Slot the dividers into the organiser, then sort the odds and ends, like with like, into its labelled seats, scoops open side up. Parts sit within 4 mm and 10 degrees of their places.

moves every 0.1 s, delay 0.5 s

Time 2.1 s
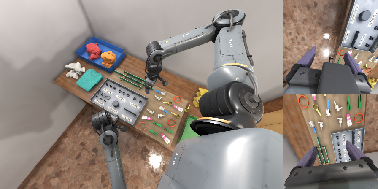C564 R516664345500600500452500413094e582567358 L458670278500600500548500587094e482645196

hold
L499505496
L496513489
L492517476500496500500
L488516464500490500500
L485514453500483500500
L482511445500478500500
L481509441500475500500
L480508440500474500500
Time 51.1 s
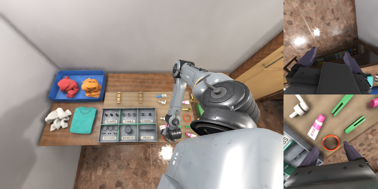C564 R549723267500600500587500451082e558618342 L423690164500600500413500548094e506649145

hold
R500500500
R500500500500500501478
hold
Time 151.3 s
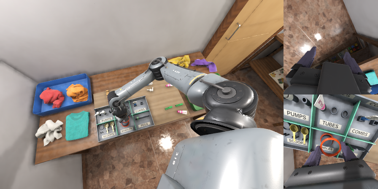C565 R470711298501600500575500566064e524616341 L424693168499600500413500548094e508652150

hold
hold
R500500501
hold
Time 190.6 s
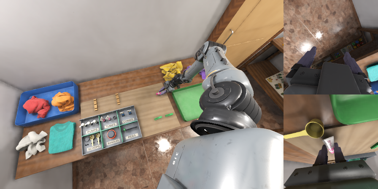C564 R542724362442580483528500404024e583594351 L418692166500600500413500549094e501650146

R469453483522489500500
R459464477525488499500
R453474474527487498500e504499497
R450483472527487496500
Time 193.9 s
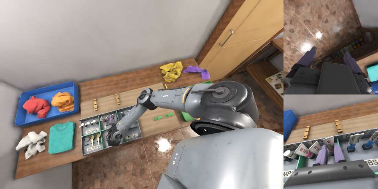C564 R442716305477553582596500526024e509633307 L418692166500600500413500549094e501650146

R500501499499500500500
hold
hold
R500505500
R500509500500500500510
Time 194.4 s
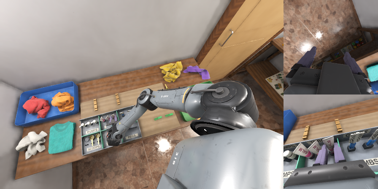C564 R442718305478553582597501526024e509633306 L418692166500600500413500549094e501650146

R500506500500500500507
hold
hold
hold
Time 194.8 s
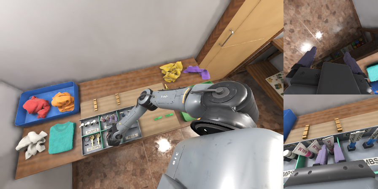C564 R442718305478554581597502526024e508633305 L418692166500600500413500549094e501650146

hold
hold
hold
hold
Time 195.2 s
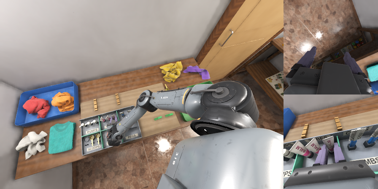C564 R442720305478554581597501525028e508633304 L418692166500600500413500549094e501650146

hold
hold
hold
hold
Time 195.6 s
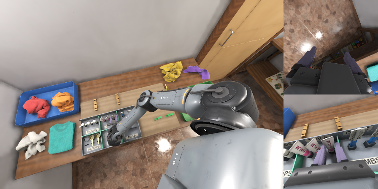C564 R442720305478554581597502526031e508633304 L418692166500600500413500549094e501650146

hold
hold
hold
hold
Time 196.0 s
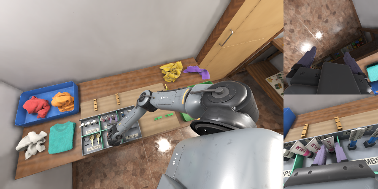C564 R442720305478554581597502526031e508633304 L418692166500600500413500549094e501650146

hold
hold
hold
R503494491
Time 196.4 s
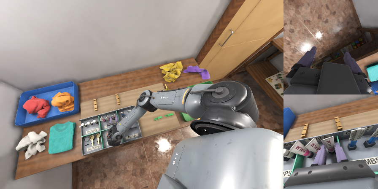C564 R442720305478554581597502526031e508633304 L418692166500600500413500549094e501650146

R505486483
R505473483
R503461488
R501452494
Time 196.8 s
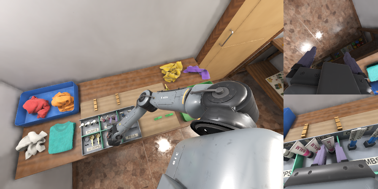C564 R442720305478554581597502526031e508633304 L418692166500600500413500549094e501650146

R501449496
R501456498
R501467499
R500482499
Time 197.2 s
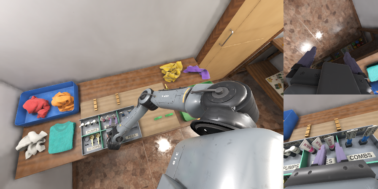C564 R444709298477554581597502526031e511633308 L418692166500600500413500549094e501650146

R500494500
hold
hold
B500500499
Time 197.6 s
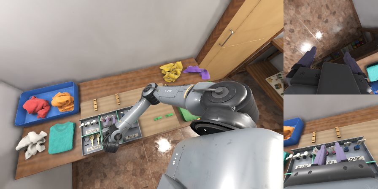C564 R444690297477554581597502526031e514632315 L418692166500600500413500549094e501650146

B495494490
B486483473
B477472456
B470465444
B468464440
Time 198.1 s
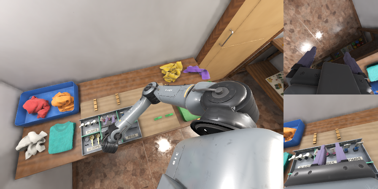C564 R444689297478554581597502525031e515632315 L418692166500600500413500549094e501650146

B471466445
B477473456
B486483472
hold
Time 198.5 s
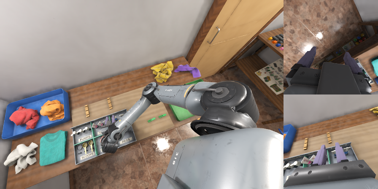C565 R455686299481554582598501522031e526629315 L424690170500600500415500552094e507648147

hold
R501498498497500503500 B500500500
R509499499494501506500
R517506500486503511500
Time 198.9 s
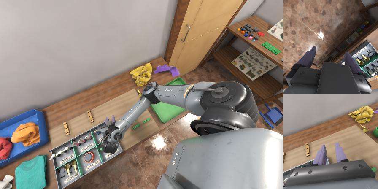C564 R450688299478554581597501526031e520631317 L424691168500600500413500549094e506649148

R517512496477505517500
R521517495472507520500
R526520495470508519500
R529521494468509517500
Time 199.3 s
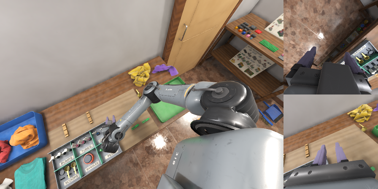C565 R448687294474556579596507526031e518630316 L421691163500600500412500548094e505649145

R530522493467511515500
R531523493466512513500
R531523493466512510500
R531522493466513507500e555492507
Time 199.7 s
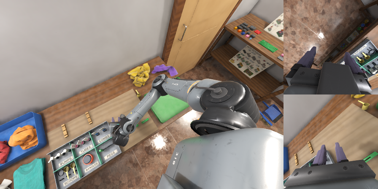C565 R456694292463575555591540507031e532628328 L421691163500600500412500548094e505649145

R530521493465513505500e545486507
R526519493465513503500e533484508
R523518494465512500500e524487506
R518517494467511497500e515492503
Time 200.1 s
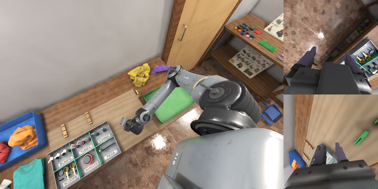C565 R470704289454586521579551466031e555624337 L421691163500600500412500548094e505649145

R514515495472509496500
R508514497482506497500
R504513498491502498500
R501508499
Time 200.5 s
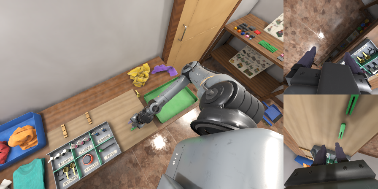C565 R481712286450585484567526430031e571618340 L421691163500600500412500548094e505649145

R500502500500500500500
hold
hold
R500507500500501500500
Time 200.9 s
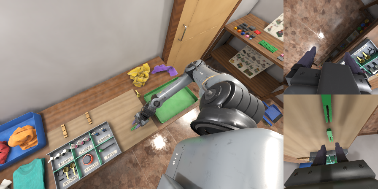C565 R486718284452580464560500420031e573618339 L421691163500600500412500548094e505649145

R500514500
R500517500
R500516500
R500512500
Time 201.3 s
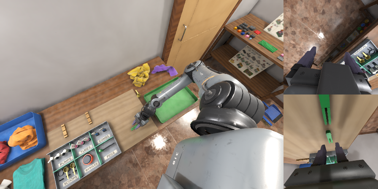C565 R486719284452580464560500420031e573618339 L421691163500600500412500548094e505649145

R501508500
R500504500
hold
hold
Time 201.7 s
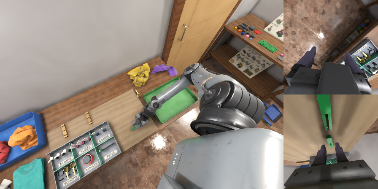C565 R486725284451580464559500419031e572622337 L421691163500600500412500548094e505649145

R500500501500501500478
hold
R500500500500500500500
hold
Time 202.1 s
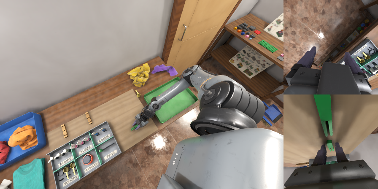C565 R486728284451580464559500419031e571623336 L421691163500600500412500548094e505649145

hold
hold
hold
hold
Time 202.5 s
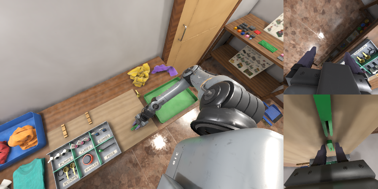C565 R486728284451580465559500419031e571623336 L421691163500600500412500548094e505649145

R500491500500500500494
R500483499501499501500
R497481498503495503500
R493483495506490505500
R489485492510483509500
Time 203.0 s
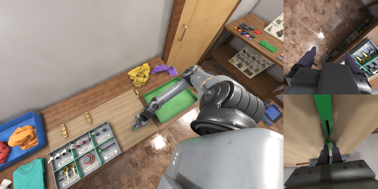C565 R486728284451580465559500419015e571623336 L421691163500600500412500548094e505649145

R485487489513477513500
R481488486516473516500
R479488484518472516500e483502502
R478489483518473517500e481503501
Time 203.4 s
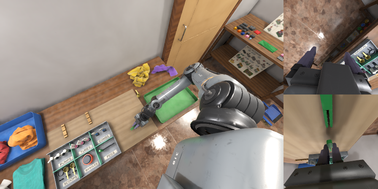C565 R484720283450579465565507424015e572620338 L421691163500600500412500548094e505649145

R477490484518473517500
R477490483519473517500
R477490483520473517500
R477491483520473517500
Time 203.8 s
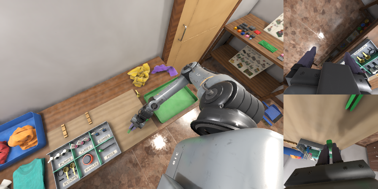C565 R477715277447576463583538459015e566620339 L421691163500600500412500548094e505649144

R477492483520474517500
R477492483521474518500
R477492483521474518500
R477492483521475517500
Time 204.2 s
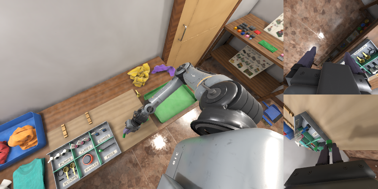C565 R466710270443573462576564508015e558622338 L421691163500600500412500548094e505649144

R476492483521475517500
R477493483522476518500e471498495
R478493484522476518500e472497495
R479494485523476518500e474497494
